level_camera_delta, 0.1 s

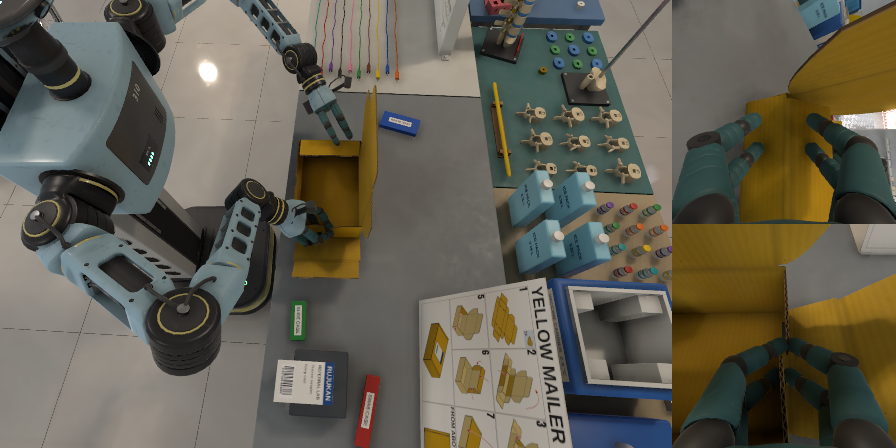R -36 789 322, 69 72 -2, -3 1 -100, 0, tips 19 -3 129, 19 11 130, -19 6 128, -19 -8 128. L 10 747 569, 48 50 -72, -1 -82 -57, 46, tips 19 31 131, 19 -31 131, -19 -31 131, -19 32 131. Base. Camera 825, -1 92 40, 100 1 0

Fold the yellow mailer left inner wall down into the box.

R501503499499500499500t500509495i500484493m500489495r500512495 L502508490537500499500i500500500m500500500r500501500 B500500500
